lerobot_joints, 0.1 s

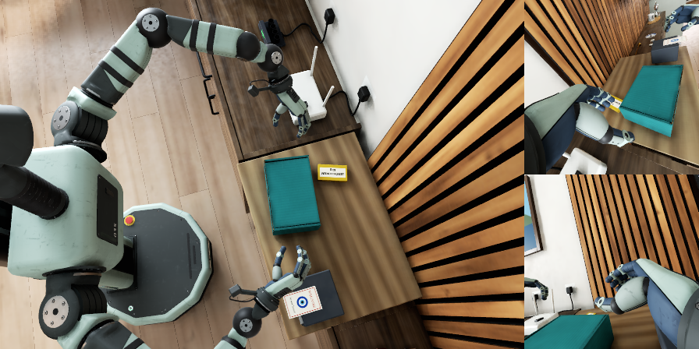R joints 105 45 21 105 -69 10 -34, 548 -132 172, 29 94 -17, 86 -18 49, 30, tips 13 18 105, 18 60 105, 3 61 105, -10 61 102. L joints 117 45 54 75 28 -41 -62, 591 208 159, -20 -38 -90, -82 56 -5, 61, tips 13 -2 105, 18 -76 105, 3 -76 105, -10 -77 103. Torso joints 661. Base. Camera 456 -259 1135, 4 33 -94, 99 -13 0
{"right_j1.pos": 105.2, "right_j2.pos": 45.4, "right_j3.pos": 20.7, "right_j4.pos": 105.3, "right_j5.pos": -68.9, "right_j6.pos": 9.9, "right_j7.pos": -34.0, "right_grip.pos": 37, "right_thumb_x.pos": 13.0, "right_thumb_y.pos": 18.1, "right_thumb_z.pos": 104.7, "right_index_x.pos": 17.5, "right_index_y.pos": 60.3, "right_index_z.pos": 105.3, "right_middle_x.pos": 3.1, "right_middle_y.pos": 61.1, "right_middle_z.pos": 104.8, "right_ring_x.pos": -10.5, "right_ring_y.pos": 61.0, "right_ring_z.pos": 102.4, "left_j1.pos": 117.0, "left_j2.pos": 45.1, "left_j3.pos": 53.8, "left_j4.pos": 75.3, "left_j5.pos": 28.2, "left_j6.pos": -41.0, "left_j7.pos": -61.8, "left_grip.pos": 76, "left_thumb_x.pos": 12.8, "left_thumb_y.pos": -2.4, "left_thumb_z.pos": 104.6, "left_index_x.pos": 17.9, "left_index_y.pos": -76.4, "left_index_z.pos": 105.2, "left_middle_x.pos": 3.5, "left_middle_y.pos": -76.5, "left_middle_z.pos": 105.4, "left_ring_x.pos": -10.3, "left_ring_y.pos": -77.0, "left_ring_z.pos": 102.6, "t1.pos": 661.2, "forward.pos": 0.0, "left.pos": 0.0, "turn_left.pos": 0.0}

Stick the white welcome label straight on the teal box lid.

{"right_j1.pos": 105.2, "right_j2.pos": 45.4, "right_j3.pos": 20.7, "right_j4.pos": 105.2, "right_j5.pos": -68.9, "right_j6.pos": 9.9, "right_j7.pos": -34.0, "right_grip.pos": 37, "right_thumb_x.pos": 13.6, "right_thumb_y.pos": 17.7, "right_thumb_z.pos": 104.6, "right_index_x.pos": 17.5, "right_index_y.pos": 60.5, "right_index_z.pos": 105.3, "right_middle_x.pos": 3.1, "right_middle_y.pos": 61.1, "right_middle_z.pos": 104.8, "right_ring_x.pos": -10.5, "right_ring_y.pos": 61.8, "right_ring_z.pos": 102.4, "left_j1.pos": 118.4, "left_j2.pos": 48.1, "left_j3.pos": 52.7, "left_j4.pos": 77.2, "left_j5.pos": 28.8, "left_j6.pos": -40.0, "left_j7.pos": -62.0, "left_grip.pos": 76, "left_thumb_x.pos": 12.9, "left_thumb_y.pos": -2.2, "left_thumb_z.pos": 104.6, "left_index_x.pos": 17.9, "left_index_y.pos": -76.2, "left_index_z.pos": 105.3, "left_middle_x.pos": 2.7, "left_middle_y.pos": -76.3, "left_middle_z.pos": 105.4, "left_ring_x.pos": -10.3, "left_ring_y.pos": -77.2, "left_ring_z.pos": 102.6, "t1.pos": 661.2, "forward.pos": 0.0, "left.pos": 0.0, "turn_left.pos": -1.5}
